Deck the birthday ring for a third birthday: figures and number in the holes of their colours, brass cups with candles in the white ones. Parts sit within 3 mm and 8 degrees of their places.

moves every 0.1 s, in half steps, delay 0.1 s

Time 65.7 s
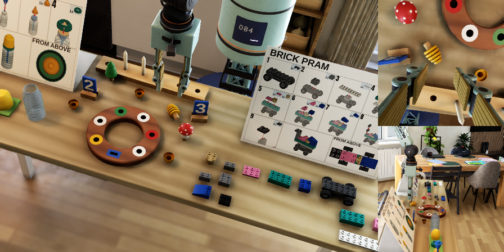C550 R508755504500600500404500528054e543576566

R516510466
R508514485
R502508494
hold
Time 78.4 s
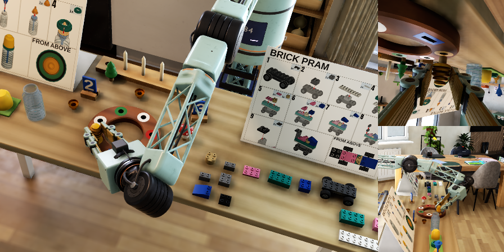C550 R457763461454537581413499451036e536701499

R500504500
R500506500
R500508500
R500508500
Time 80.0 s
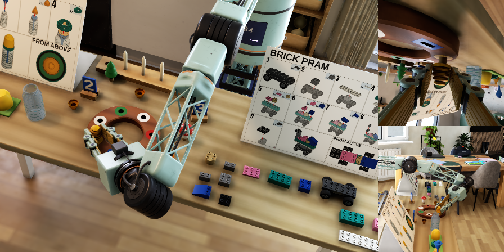C550 R457765461454537581413499451036e536703499

R500506500
R499508501
R499506501
R500506500
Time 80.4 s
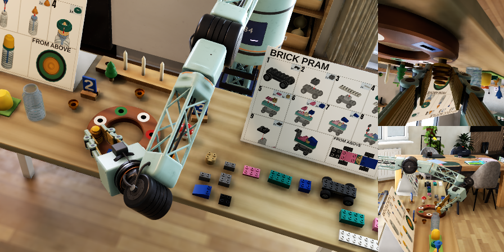C550 R457766461455537581413499451036e536704499

R500506500
R500506500
R500506500
R500506500
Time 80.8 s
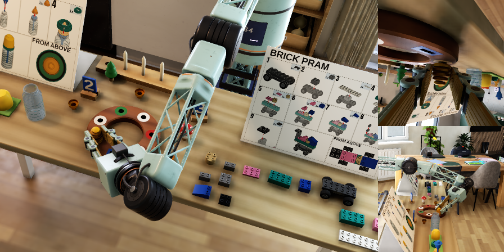C550 R457767461455537581413499451036e536705499

hold
hold
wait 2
R500500500500500500510
hold
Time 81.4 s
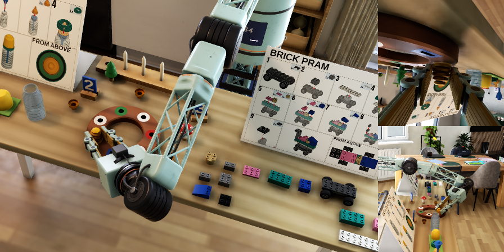C550 R457768461454537581413499451036e536706499

hold
hold
R500494500
R500474500
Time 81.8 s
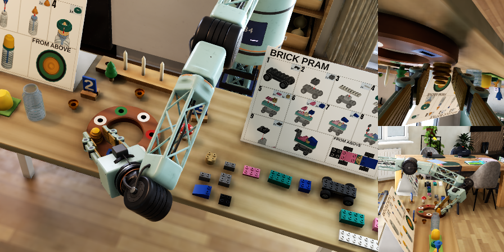C550 R457768461454537581413499451046e536705499

R500450500
R500430506491506498500
R501430514481512497500
R499444528477514496500
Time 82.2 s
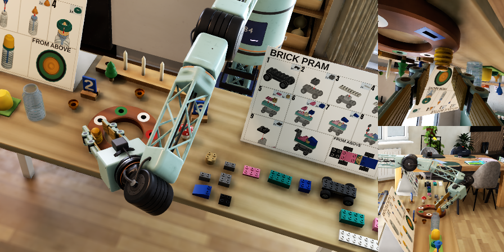C550 R457757461456540581412497453046e534689500

R499466537476514494500
R502480542474514496510
R503486551471516496500
R502492558468518493500
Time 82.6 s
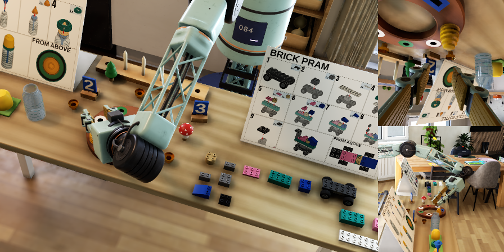C550 R457751468463551577408492461048e532668505

R502496564467520492500
R501496568464520492500
R503498569463520491500
R503498569463520491500
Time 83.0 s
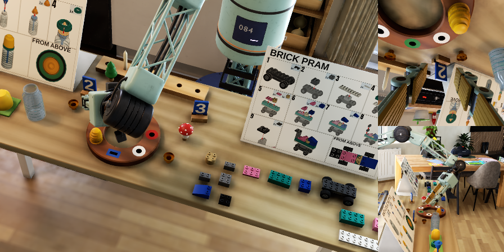C550 R457750482472567569404487474056e527639518

R504498568463520491500
R501498568464520492500
R500496569464522492500
R501498568464520492500
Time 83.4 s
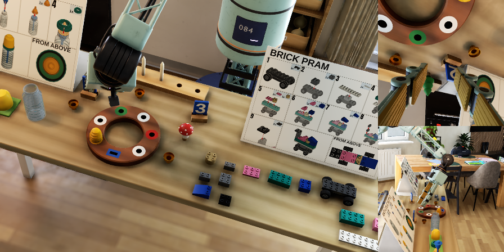C550 R458750497483583553401486490056e523614536

R503498569466520494500
R501498571466520494500
R500498569466520494500
R500498569466518494500
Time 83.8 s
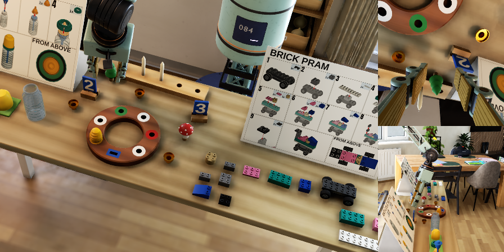C550 R459750511492594533401489507056e521595556

R503498569467518492500
R501498568468518493500
R499498558473516495500
R500498543480512496500
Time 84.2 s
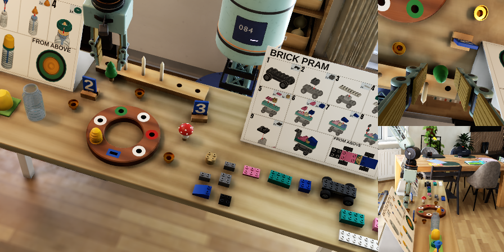C550 R459750526498600509403496522056e519581576

R500500524490506496500
hold
hold
hold
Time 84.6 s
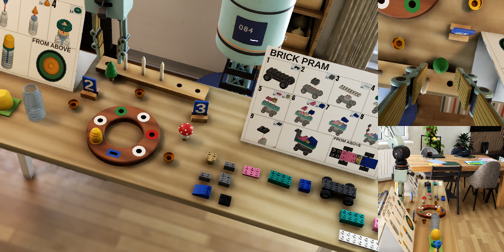C550 R459750532500600499404500528056e518577585

R501524499
R500548497
R500568497
R500568500
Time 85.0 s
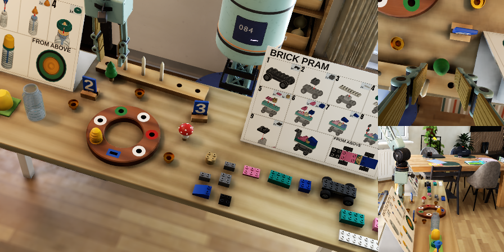C550 R459755532500600500404500528056e516580582

R501560501
R500544500499500501492
R500524500
hold
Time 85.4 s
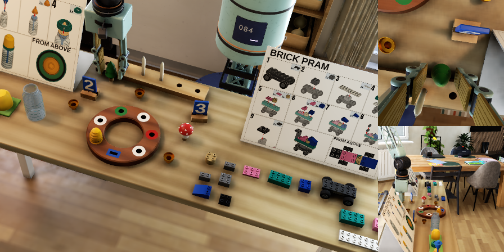C550 R459767532500600500404500528056e510587577

R500502500500500500500
hold
R499500499500500500486
hold
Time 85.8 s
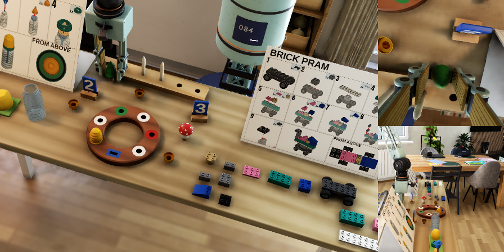C550 R459769532500600500404500528048e509587576

R500500500
hold
hold
hold
R501482496
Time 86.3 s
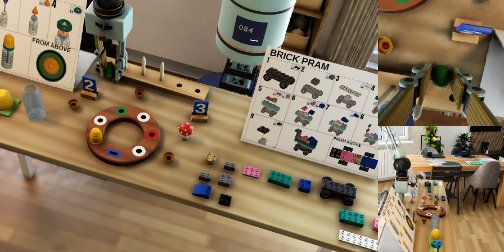C550 R459769531500600500404500528038e509587576

R503466484
R513456458
R521462431
R526474413
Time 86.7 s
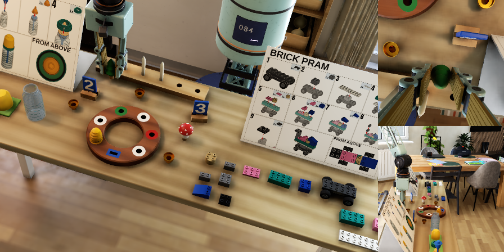C550 R460763528500600499404500528038e513585577

R527482409
R527492406
R529498408
R525504418
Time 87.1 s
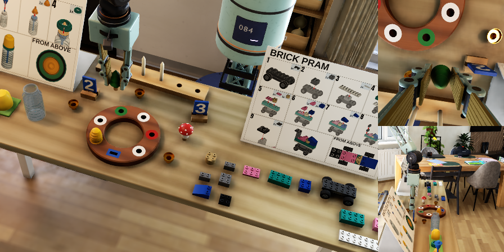C550 R466758509500600502404499528038e519587567

R520512432
R514516454
R507518474
R502512491
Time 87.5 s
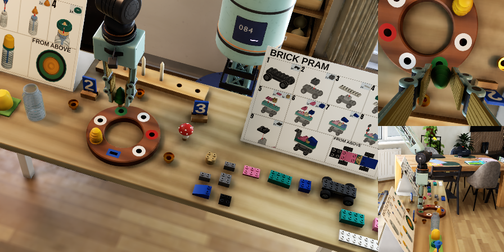C550 R470760494500600502404499528038e521592559

hold
hold
hold
hold
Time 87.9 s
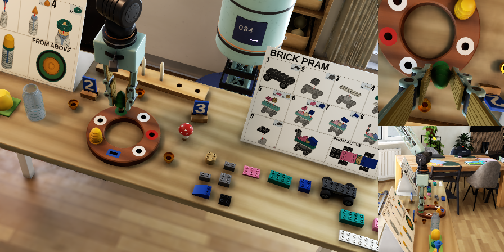C550 R470762493500600500404500528038e521593558

R500500497
R500502497
R499506499
R500508500
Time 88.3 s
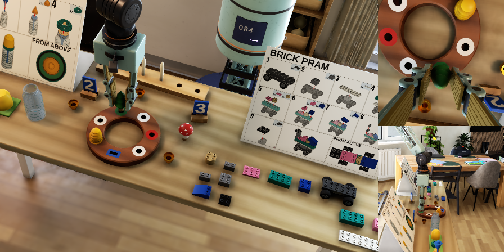C550 R470762493500600500404500528038e521593558

R500508500
R500508500
R500508500
R500510500
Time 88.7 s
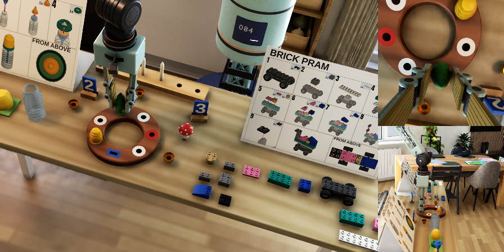C550 R470764493500600500404500528038e520594557

R500510500
R500510500
R500508500
R500508500
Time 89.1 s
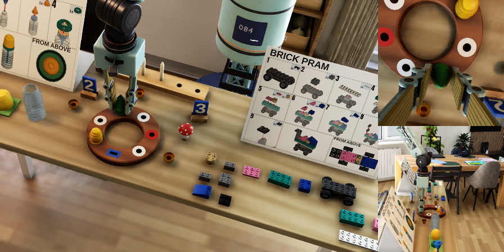C550 R470766493500600500404500528038e520595556

hold
hold
hold
R500500500500500500511
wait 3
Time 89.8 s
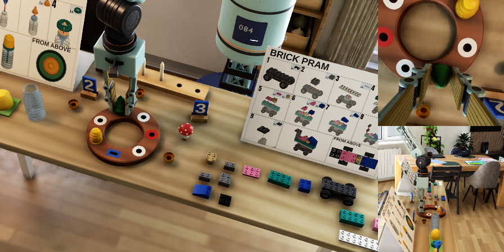C550 R470767493500600500404500528038e519596556

hold
hold
hold
hold
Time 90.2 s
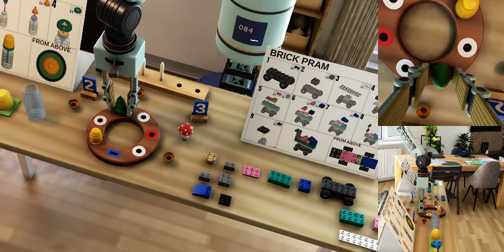C550 R470767493500600500404500528049e519596556

R500498500
R500480500
R500456500
R500424500
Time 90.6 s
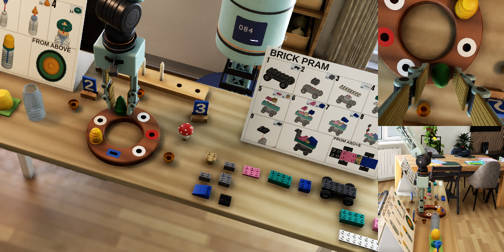C550 R470764493500600500404500528049e520595557

R505410497
R536424487
R569452473501500499511
R593482465
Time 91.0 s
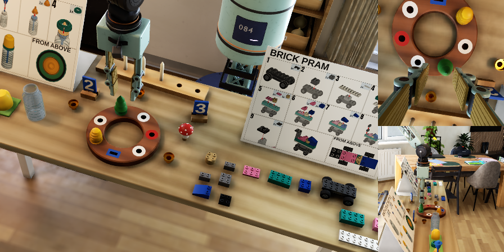C550 R475748491500600499404500528049e526586563

R598498464
R600508463
R597514463
R597518463
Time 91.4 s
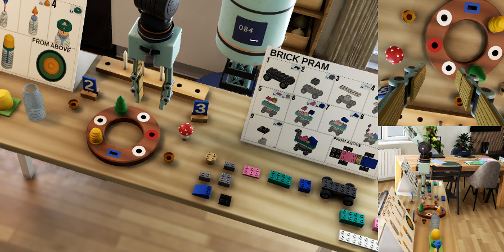C550 R496748483499600500404499528060e538583559

R596522465
R586522469
R571524472
R550524480
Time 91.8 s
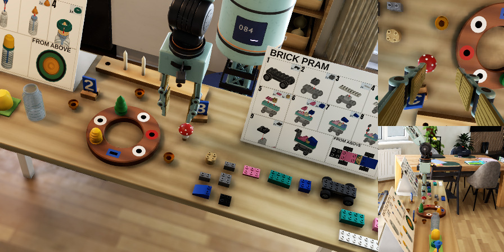C550 R515752476499600501404499528060e548584552

R531522490
R513512498
hold
hold
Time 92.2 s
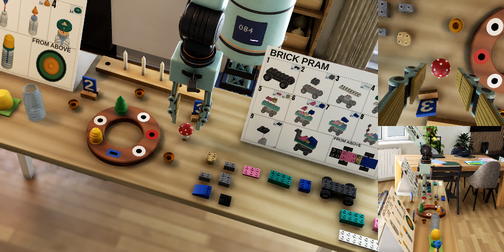C550 R520756474500600500404500528060e552586549

hold
R500522497
R500542497
R500550497
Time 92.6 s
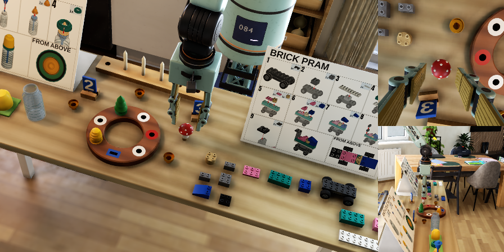C550 R520760473500600500404500528060e550588547

R500538500499500501492
R500522500499500501500
R501510499
hold
